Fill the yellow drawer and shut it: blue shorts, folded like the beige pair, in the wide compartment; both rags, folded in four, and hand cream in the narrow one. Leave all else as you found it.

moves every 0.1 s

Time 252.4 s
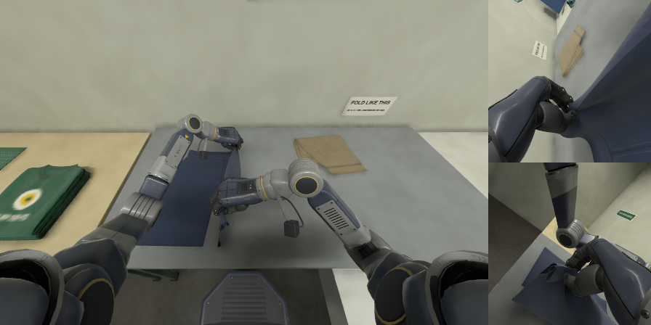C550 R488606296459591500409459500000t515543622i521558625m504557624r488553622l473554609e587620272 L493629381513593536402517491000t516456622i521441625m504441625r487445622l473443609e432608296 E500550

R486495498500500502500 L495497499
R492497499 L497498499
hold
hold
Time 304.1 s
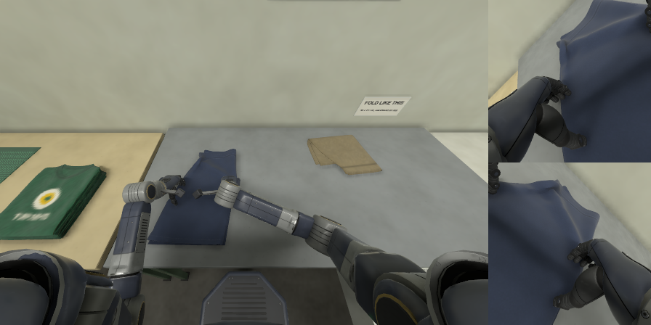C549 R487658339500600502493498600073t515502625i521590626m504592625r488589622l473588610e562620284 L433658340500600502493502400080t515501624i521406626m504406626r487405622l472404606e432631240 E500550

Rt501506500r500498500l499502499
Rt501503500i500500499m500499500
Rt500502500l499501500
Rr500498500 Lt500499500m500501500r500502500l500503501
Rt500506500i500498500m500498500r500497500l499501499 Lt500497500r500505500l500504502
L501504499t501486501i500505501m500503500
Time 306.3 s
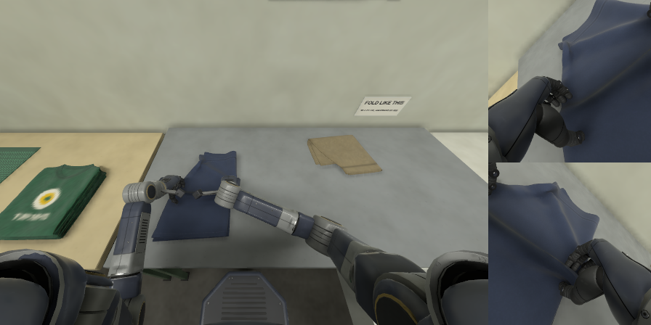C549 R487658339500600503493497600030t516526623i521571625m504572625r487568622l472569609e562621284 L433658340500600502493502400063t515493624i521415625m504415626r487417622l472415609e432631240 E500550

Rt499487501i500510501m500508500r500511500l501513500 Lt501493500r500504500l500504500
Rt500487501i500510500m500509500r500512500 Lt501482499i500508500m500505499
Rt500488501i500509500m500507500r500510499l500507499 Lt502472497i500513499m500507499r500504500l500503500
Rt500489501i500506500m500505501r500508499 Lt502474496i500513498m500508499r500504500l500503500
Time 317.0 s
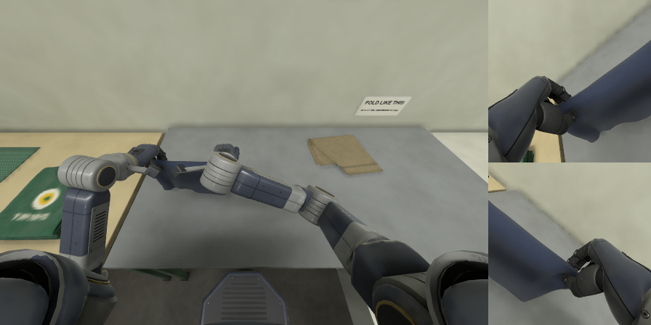C550 R487608338500597524493476597003t517542622i520560625m504560625r487555621l473556609e556606300 L433607338500597524493524403003t517457622i521438625m504439625r487445622l472442609e410621250 E500550

R506470496507500500500 L505470496506500500500
R509469496507500500500 L508470495506500500500
R512473495506500500500 L511473495506500500500
R513477494506500500500 L512477495506500500500
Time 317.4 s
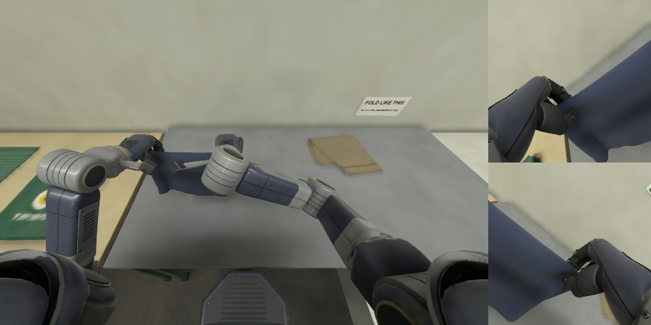C550 R491596337500594533493467594003t517542622i520560626m504560625r487555621l473556609e555602303 L437596337500594533493533406003t517457621i521438625m504439625r487445622l472443609e406616255 E500550

R514483495505500500500e508493504 L514483495505500500500
R516489495504500500500 L515488495504500500500
R518492495504501500500 L518491495504500500500
R521493494503501500500 L520493494503500500500
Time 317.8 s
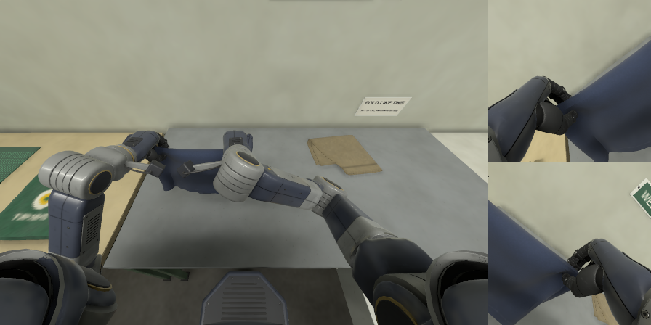C550 R497591335500592539494461592003t517542622i520560626m504560626r487555621l473556609e559601304 L443591335500592539493539408003t517457621i521438625m504439625r487445622l472443609e406615259 E500550

R524493494503500500500 L523493494503500500500e499495514
R527494494503500500500 L526494494503500501500
R529495494503500500500 L529495494503500500500
R531496494502500500500e526506491 L531495494503500500500
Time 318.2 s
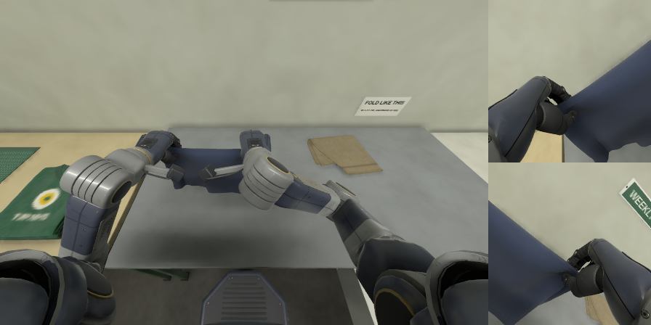C550 R507589333500591543493458590003t517542622i520560626m504560626r487555621l473556609e568603301 L453589333500591542493542410003t517457621i521438625m504439625r487445622l472443609e406614266 E500550

R531497494502500500500e527506489 L530496493503500500500
R529497494502500500500e525507487 L528498494
R523498495502500500500e520507488 L523499495501500500500
R517499496e514505490 L517499496501500500500
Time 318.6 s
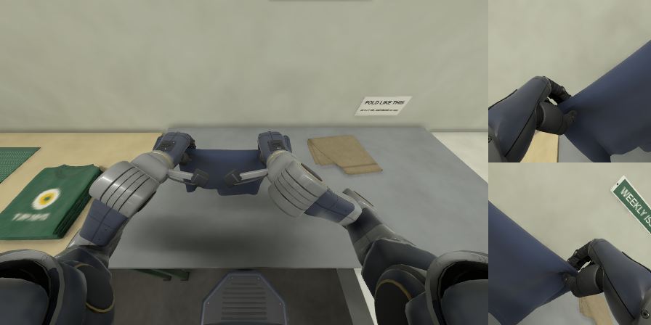C550 R519588331500589545493455589003t517542622i520560626m504560626r487555621l473556609e578606296 L465588331500589545493545411003t517457621i521438625m504439625r487445622l472443609e410611277 E500550

R509499497 L508499497501500500500
L502499498
hold
hold
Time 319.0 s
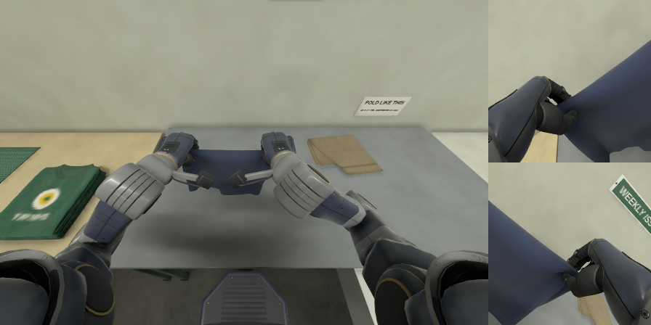C550 R521588331500589545493455589003t517542622i520560626m504560626r487555621l473556609e580606295 L467588331500589545493545411003t517457621i521438625m504439625r487445622l472443609e411610279 E500550

hold
hold
hold
R501499499501500500500 L500499499
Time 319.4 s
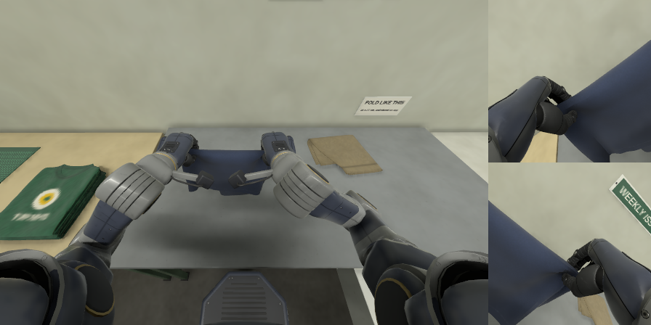C550 R521588331500589545493455589003t517542622i520560626m504560626r487555621l473556609e579606295 L467588331500589545493545411003t517457621i521438625m504439625r487445622l472443609e411610278 E500550

hold
hold
hold
hold
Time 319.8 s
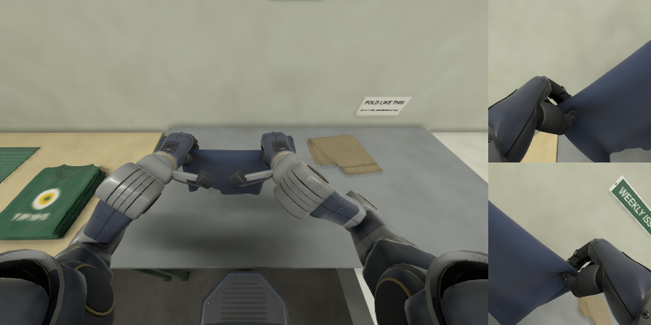C550 R521588331500589546493454589003t517542622i520560626m504560626r487555621l473556609e580606294 L467588331500589545493545411003t517457621i521438625m504439625r487445622l472443609e411610279 E500550

hold
hold
hold
hold
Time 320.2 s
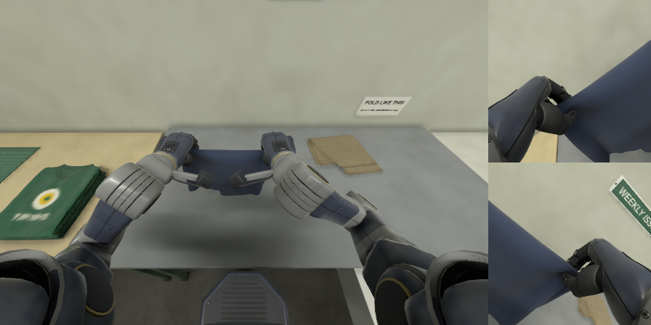C550 R521588331500589546493454589003t517542622i520560626m504560626r487555621l473556609e580606294 L467588331500589545493545411003t517457621i521438625m504439625r487445622l472443609e411610279 E500550

hold
hold
hold
hold
